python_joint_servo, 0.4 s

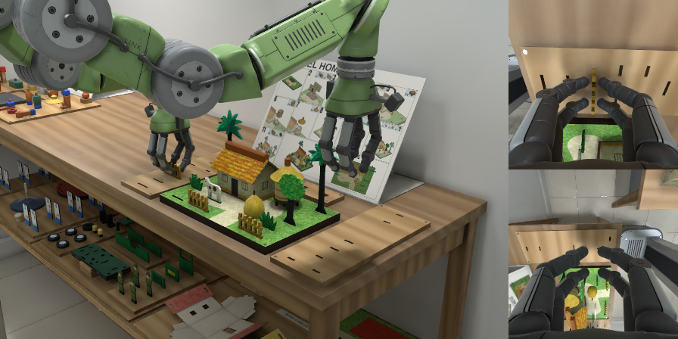R joints 15 -14 61 64 57 -144 -138, 473 -299 187, 0 0 -100, -100 0 0, 13, tips 19 -14 147, 18 14 146, -18 14 146, -18 -14 147. L joints 8 0 31 58 146 108 -42, 499 254 27, 0 -1 -100, 100 0 0, 12, tips 18 14 146, 18 -14 146, -18 -14 146, -18 14 146. Torso joints 842. Base. Camera -289 -874 535, 64 68 -35, 73 -69 0
right.servo_j([0.254, -0.251, 1.070, 1.115, 0.990, -2.508, -2.409])
right.gripper.move(0.013)
right.move_thumb(0.019, -0.014, 0.147)
right.move_index(0.018, 0.014, 0.146)
right.move_middle(-0.018, 0.014, 0.146)
right.move_ring(-0.018, -0.014, 0.147)
left.servo_j([0.140, 0.001, 0.539, 1.006, 2.549, 1.878, -0.737])
left.gripper.move(0.012)
left.move_thumb(0.018, 0.014, 0.146)
left.move_index(0.018, -0.014, 0.146)
left.move_middle(-0.018, -0.014, 0.146)
left.move_ring(-0.018, 0.014, 0.146)
torso.move(0.842)
base.move(0.000, 0.000, 0.000)

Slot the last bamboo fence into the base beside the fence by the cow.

left.servo_j([0.136, -0.005, 0.539, 1.013, 2.547, 1.870, -0.730])
left.gripper.move(0.001)
left.move_thumb(0.018, 0.009, 0.146)
left.move_index(0.018, -0.006, 0.147)
left.move_middle(-0.018, -0.008, 0.146)
left.move_ring(-0.018, 0.007, 0.146)
